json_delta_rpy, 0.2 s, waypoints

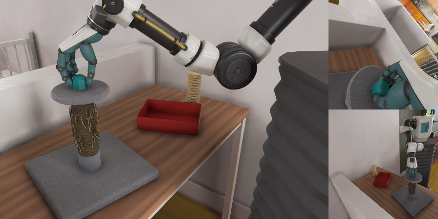R 585 -256 299, 0 0 -100, 99 -13 0, 30, tips 17 24 124, 22 70 125, 4 69 125, -12 65 122, -28 67 109. Base. Camera 455 419 536, -12 -89 -44, -99 12 1

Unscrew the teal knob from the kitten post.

{"arm": {"position": {"x": 0.8, "y": -0.6, "z": 0.6}, "rotation": {"roll": 0.5, "pitch": 0.2, "yaw": 27.0}, "grip": 0.16, "thumb": {"thumb_x": -0.9, "thumb_y": 21.4, "thumb_z": -6.0}, "index": {"index_x": -1.6, "index_y": -11.6, "index_z": -3.0}, "middle": {"middle_x": 0.6, "middle_y": -5.8, "middle_z": -2.0}, "ring": {"ring_x": 0.0, "ring_y": 0.8, "ring_z": 0.1}, "little": {"little_x": 0.2, "little_y": 0.6, "little_z": 0.0}}}
